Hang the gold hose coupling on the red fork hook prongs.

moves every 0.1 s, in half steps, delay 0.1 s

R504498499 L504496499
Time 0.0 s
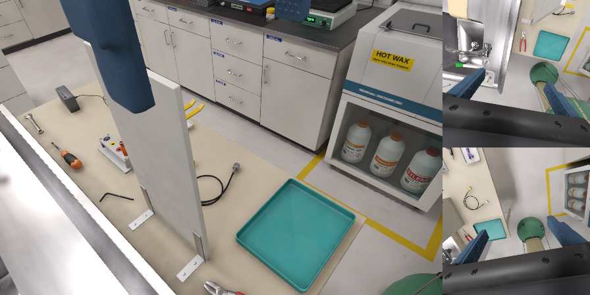C543 R538537444500600500567500574110e651532475 L499517285500600500567500574110e583506200

L517506500502504503500e503498498
L537524504508512509495e528500478
L555542506513520515500e554500463
R507494500 L566552508515524519497e570498457
L570560513515526519500e558520450
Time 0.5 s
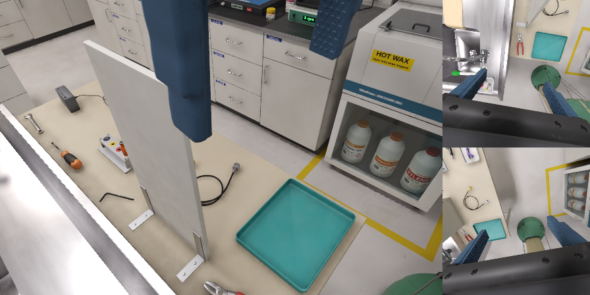C543 R538537444500600500567500574110e651532475 L507525286493599507575501567102e592507194

L569566518515528521500e542542449
L561572521514530520496e525562451
L561578528512530521500e513574452
R503498501 L558582535510530522496e504578456
L558584542510530522500e501570466
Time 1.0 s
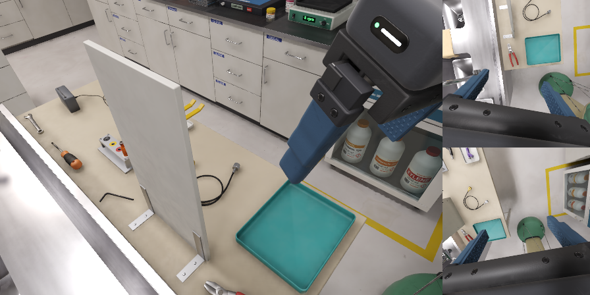C543 R538537444500600500567500574110e651532475 L522542291479595522588509548098e606519179

L552584547506528520496
L544584553504526519500
L531586559501524519496
L520588564500520517500
L511586568497518514496
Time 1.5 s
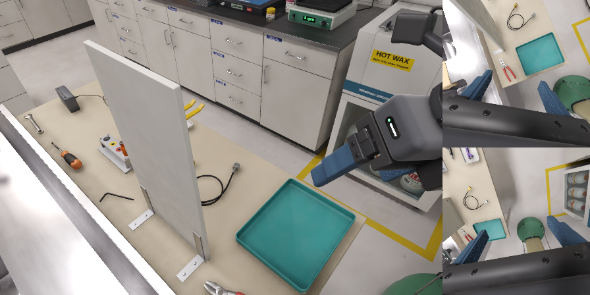C543 R539537444500600500567500574110e651532475 L534569306467588534594526523086e605533173

L503584571495518513500
L494580572492514510496
L486576575491512508500
L483566567490510507496
L487544548493506505500
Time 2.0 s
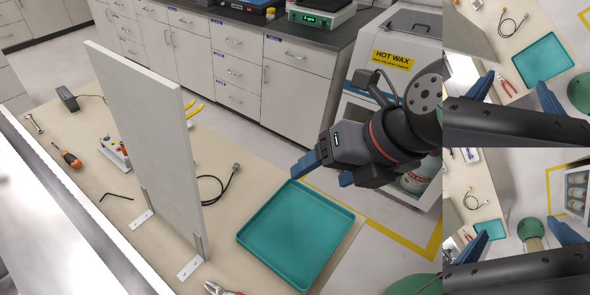C543 R539537444500600500567500574110e651532475 L532592326463587533593536508074e581542183

L491528533495502503500
R508494497 L492522527494502502500
L492524527
L488526528496502501497e425666557
R501498502 L484528533494502502500e426678573
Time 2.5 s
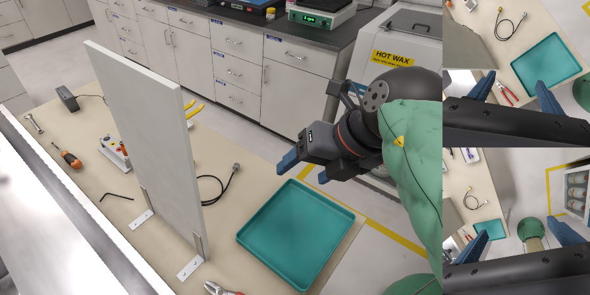C543 R539537444500600500567500574110e651532475 L528600335463588529592538504071e560566193

L482530537493502500500e437646578
L483530539491502501500e447604575
L481530540491502501497e457578571
R509496499 L473540555488504501500e452594592
L462550568484504499497e448596611
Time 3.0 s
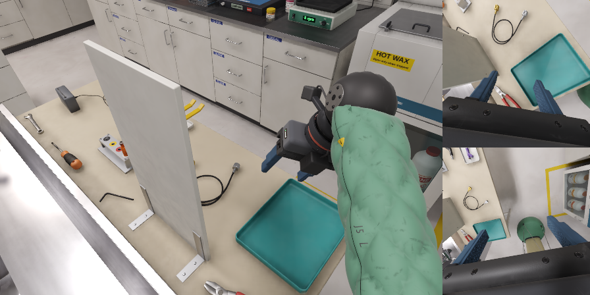C543 R538537444500600500568500574110e651532475 L522610345464590524593538499068e546597211

L452558575483502497500e451594623
R501500502 L446558576482500495500e458578619
L443554573481500494500e463546608
L443552573481500494495e464520603
R508496497 L444548570481500494500e464496595
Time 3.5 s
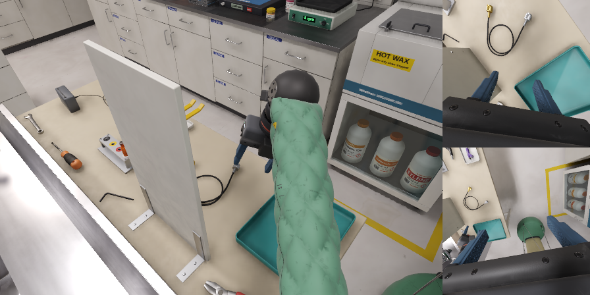C543 R538537445500600500567500574110e651532475 L507625365469595509594532491060e534617240

L440546571483500493500e465486597
L435544571482498491500e466480599
L432546571480498489495e469478604
L433544568482498488500e472470604
R504496499 L432542567482498488500e478474610
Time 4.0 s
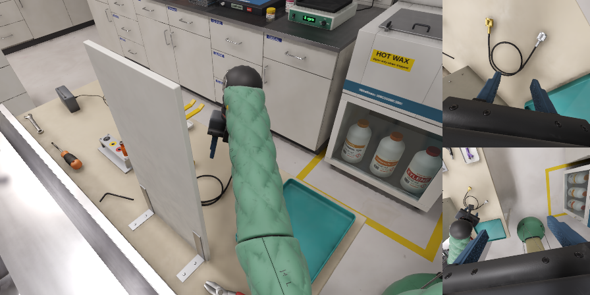C543 R538537444500600500567500574110e651532475 L490639384478597491597521487055e525613265

L430540568482498488500e480470623
L433536565482496488496e488478627
L433532561482496488500
L439532556484498487500
L447526546488498489500
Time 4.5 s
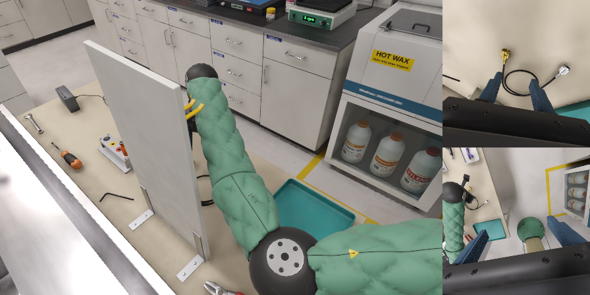C543 R539537444500600500567500574110e651532475 L472650402491596474599506487051e521606294

L459518533491498494500
L479508515496498498500
L495500503
hold
R503496498 L502496499500500500500
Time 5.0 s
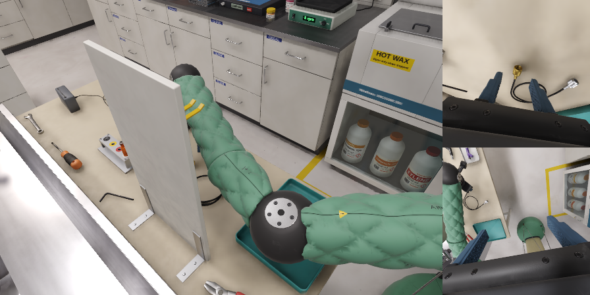C543 R539537444500600500567500574110e651532475 L464654409496595468599500488051e522605311

hold
hold
R504498502 L503498501
hold
L506494498
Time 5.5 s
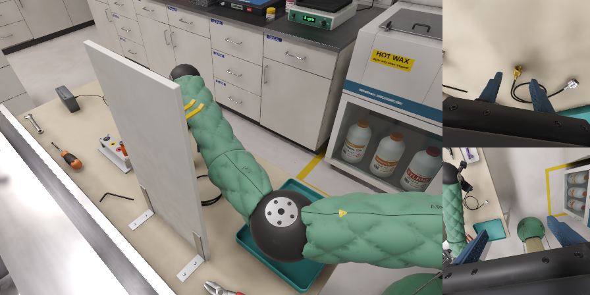C543 R538537445500600500567500574110e651532475 L464654409496595468599500488051e523605312

L506492498
hold
hold
hold
R504498499 L505516497500500500495
L506534491500502500492
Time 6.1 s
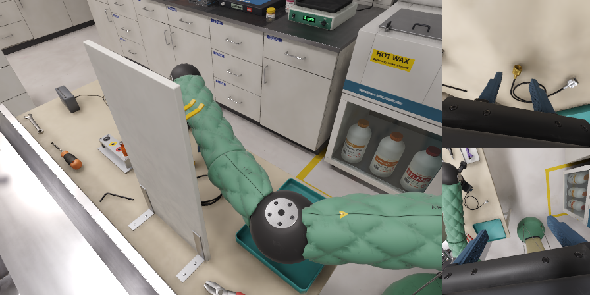C543 R538537444500600500567500574110e651532475 L465654409496595468599500488051e522605311

L506544488
L505538489498500501494
L503530491
L501518494501500502500
L502508496
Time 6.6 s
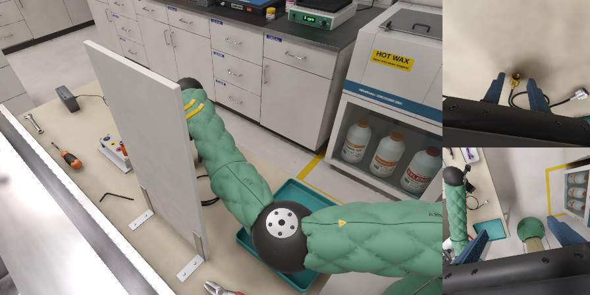C543 R538537444500600500567500574110e651532475 L465664406496594467599500488042e523610309

hold
hold
L503496501500500500460
L503496501500500500460
L503496501500500500460e503494522
L503496498500500500466e503498522
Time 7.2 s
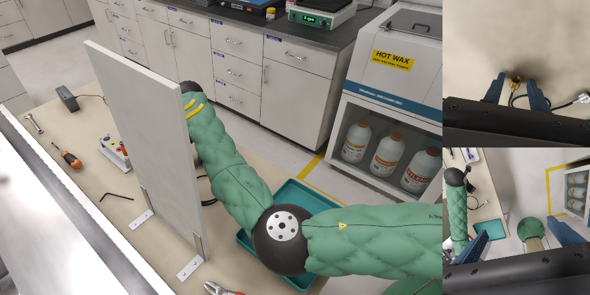C543 R539537444500600500567500574110e651532475 L465666406496595468599500487034e523611309

hold
hold
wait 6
L504494502
hold
hold
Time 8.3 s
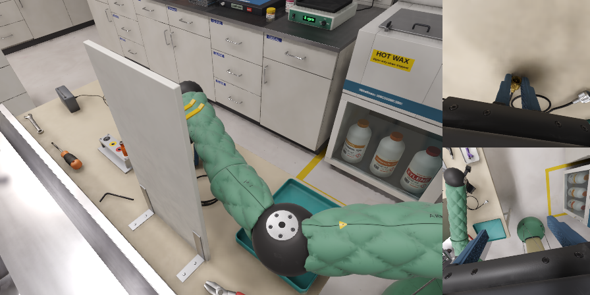C543 R539537444500600500567500574110e651532475 L465666406496595468599500487019e523610308

hold
L503482501503492501500
L505466504507484500500
L510450508512476499500
L516442513514472500500
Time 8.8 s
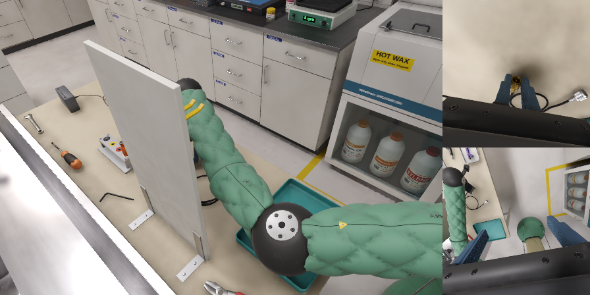C543 R538537444500600500567500574110e651532475 L465662406497595470600501493019e523609308

R504496499 L522434521516468501500
L528432527516466501500e497480514
L530430530516466501500e496466508
L533430531517468503500e496472508
L538430530518468505500
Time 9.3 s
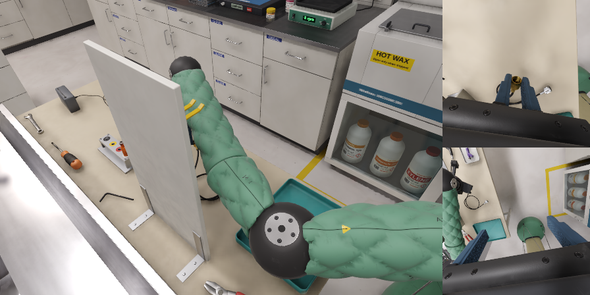C543 R538537444500600500567500574110e651532475 L471646412503599484597501523019e522604305

L539430532519468506500
L540430530519466506500
L541432528517466507500
L539432522517468510500
L538430520515468511500
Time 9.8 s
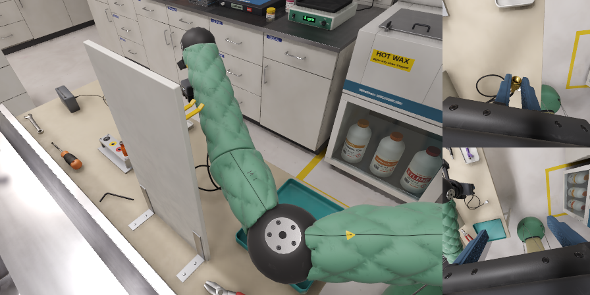C543 R538537444500600500567500574110e651532475 L480629420499600501586500551019e521602302

L536430514516468513500
L535430508516468513500e498488497
L532432500515470514500
L528432495514470517500
L524434489514468517500
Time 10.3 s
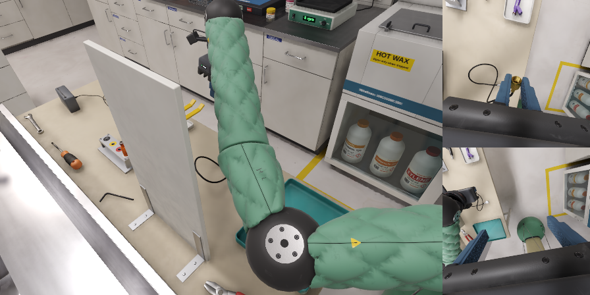C543 R539537444500600500567500574110e651532475 L489611423485598513567500574019e520598298

L519434482514470517500
L516434477512470518500
L513436469509470520500
L508438463508470522500e497480482
L504438456509470523500e498480480
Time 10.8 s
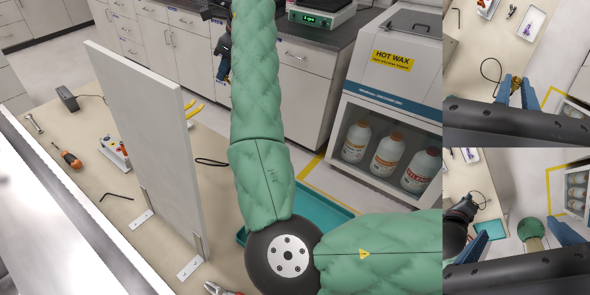C543 R538537444500600500567500574110e651532475 L493595418464592517544500590019e519594293

L500438451509470523500e498472472
L496442445506470523500e497452461
L492442440504470524500e498452462
L490446436504472524500e501454463
Re487504492 L487448436503472525500e503454462
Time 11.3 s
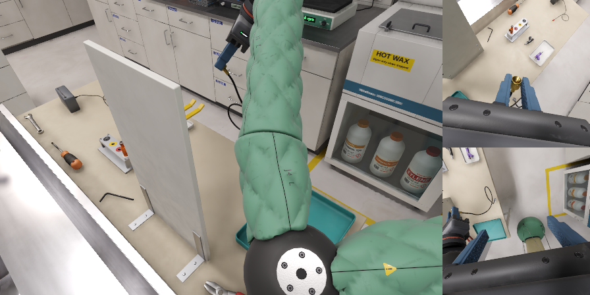C543 R539537444500600500567500574110e651532475 L492580404441580510517500599019e519583282

L482448432501472526500e503464466
L481454433500472524500e503480473
L479456434498472526500
L479458434497472527500
L481462440495474525500e506462477
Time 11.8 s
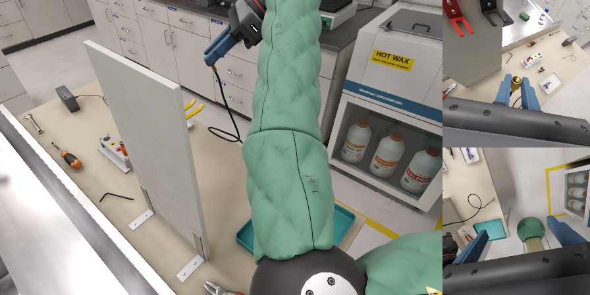C543 R539537444500600500567500574110e651532475 L486568386424565493491500600019e520574271

L481466448494476523500e510430469
L485468454495478521500e513416474
L487472460495480521500e516414481
L487476467494482519500e518414490
L487480470494482519500e520410501
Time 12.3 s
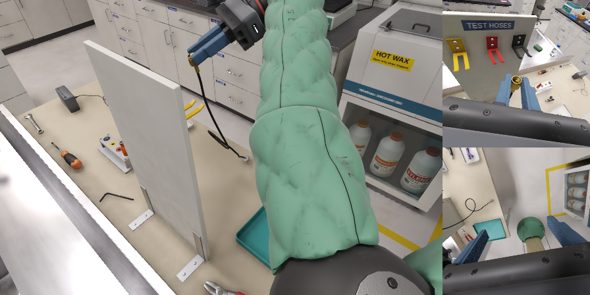C543 R539537444500600500567500574110e651532475 L480560372415546473470500595019e523556263

R503498501 L490484478494484516500e518420512
L494486485495486513500e515434519
L499490491496490508500e509458520
Le501486516
hold
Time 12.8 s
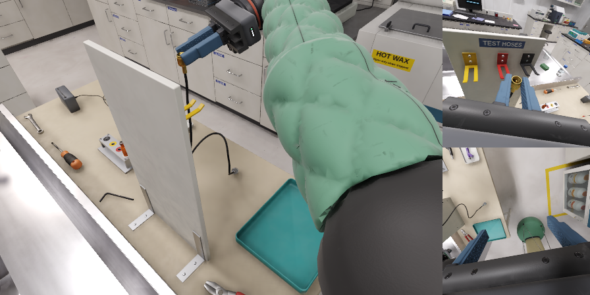C543 R538537444500600500567500574110e651532475 L477557367415533460457500590019e529536262

R503496498 L504496499
hold
hold
hold
hold
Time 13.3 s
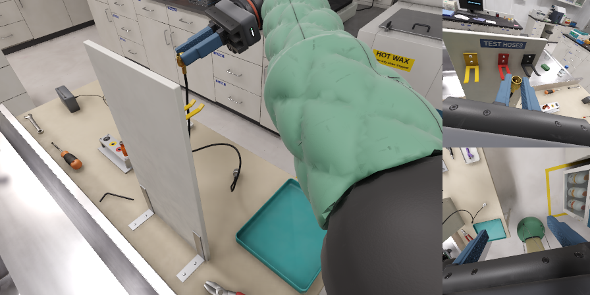C543 R538537444500600500567500574110e651532475 L477557366415533459457500590019e529535262

hold
L503496501
hold
hold
hold
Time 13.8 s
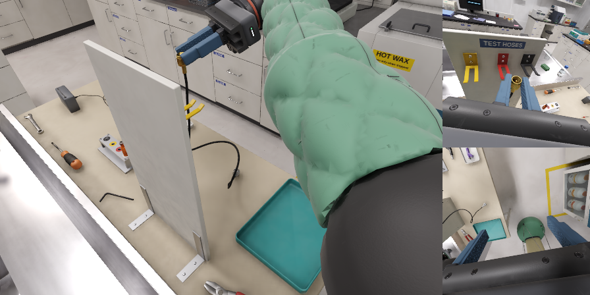C543 R538537444500600500567500574110e651532475 L477557367415533459457500590019e529535262

hold
hold
L494498487
L482502474
L476504465
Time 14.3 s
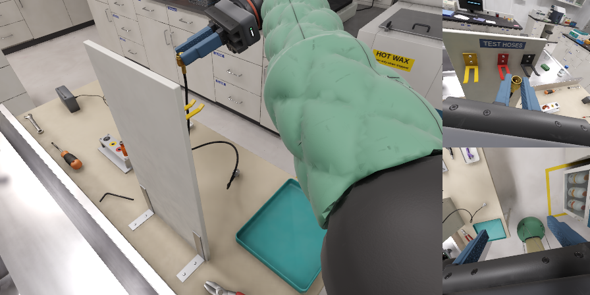C543 R538537444500600500567500574110e651532475 L476557366415533459457500590019e529536261

L476502468e500512483
L477500470e501506484
L480498475
L484500480
L486504480
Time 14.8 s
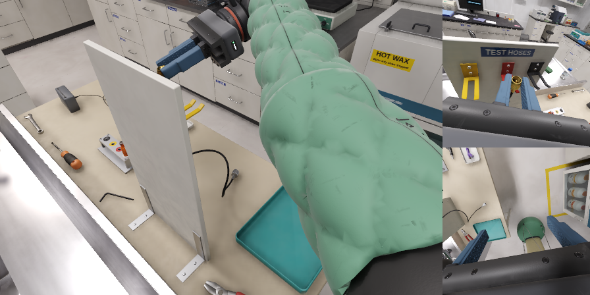C543 R538537444500600500567500574110e651532475 L469558358415533459457500590019e530538254

L489506484
R504496499 L492508488
L497510492
L502510496
L504510499
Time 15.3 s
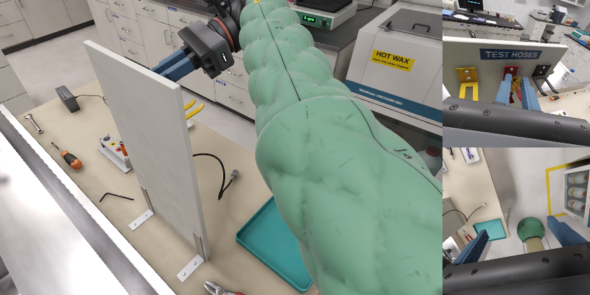C543 R538537444500600500567500574110e651532475 L465561354415533459457500590019e530541250

L503508501
L503504501
hold
hold
hold
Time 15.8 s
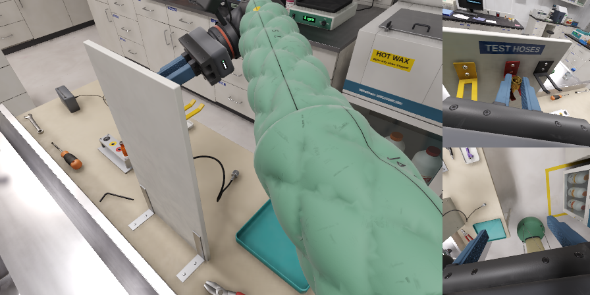C543 R538537444500600500567500574110e651532475 L465564354415533459457500590019e530542250

hold
L504496499500500500517
hold
hold
hold
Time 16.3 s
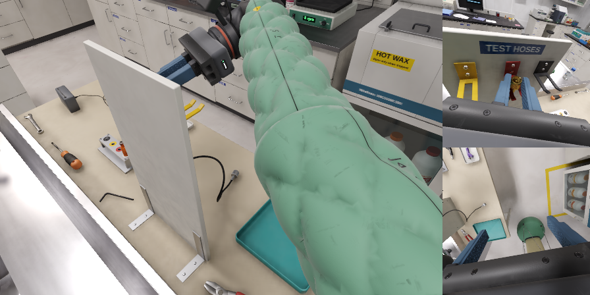C543 R539537444500600500567500574110e651532475 L465564354415533459457500590031e530542250

hold
L512490504
L525482512501500502509
L544472521e496482529
L558466531500500500520e496476537
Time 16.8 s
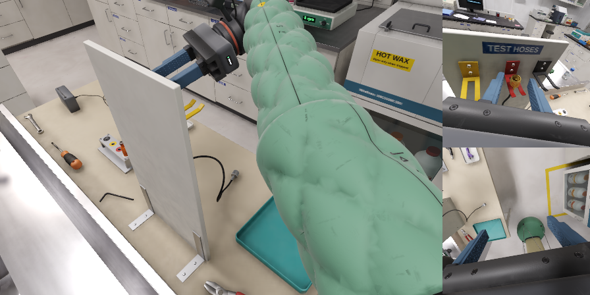C543 R538537444500600500567500574110e651532475 L468562355415533460457500590045e530542251

L568462538e499464547
L571464543500500500510e508438553
L564468541e516422555
L552476532e516434547
L532484519e509460538
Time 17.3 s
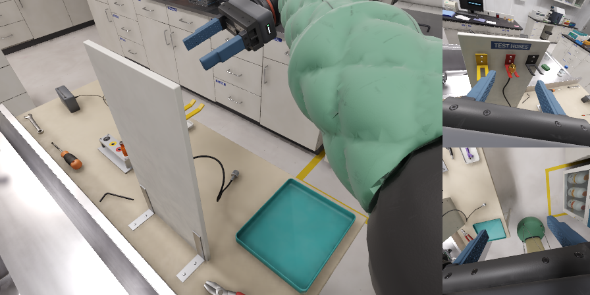C543 R539537444500600500567500574110e651532475 L484554365414532460457500591075e532528260

hold
L503498501
hold
hold
hold
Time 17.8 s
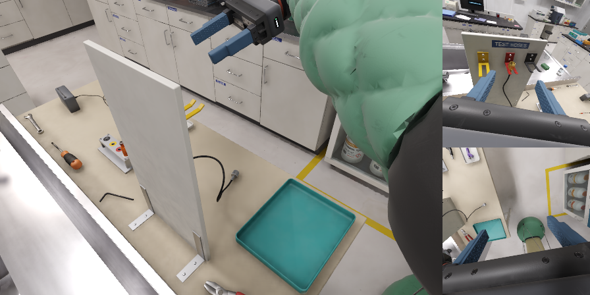C543 R538537444500600500567500574110e651532475 L487553367415533460457500590075e534522263

hold
L507494503
hold
hold
L504498499
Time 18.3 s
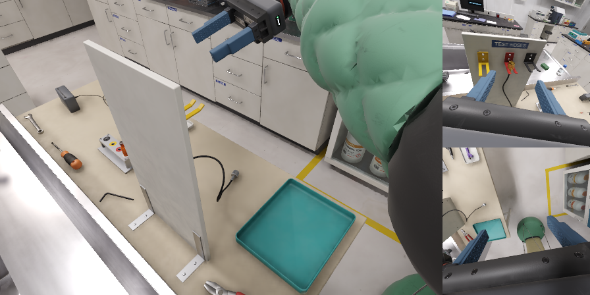C543 R539537444500600500567500574110e651532475 L487553367415533460457500590075e534522263

hold
hold
hold
hold
hold
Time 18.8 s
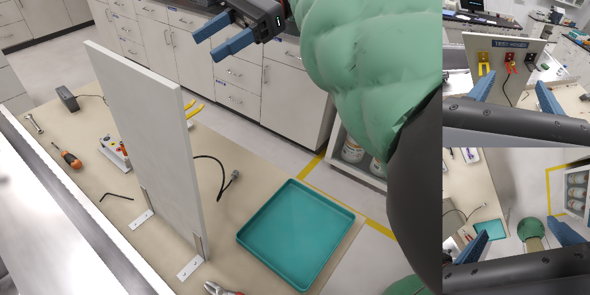C543 R539537444500600500567500574110e651532475 L487553367415533460457500590075e534522263

hold
hold
hold
hold
hold
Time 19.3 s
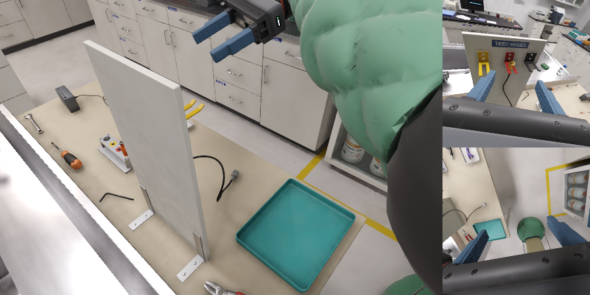C543 R538537444500600500567500574110e651532475 L487553367415533460457500590075e534522263

done
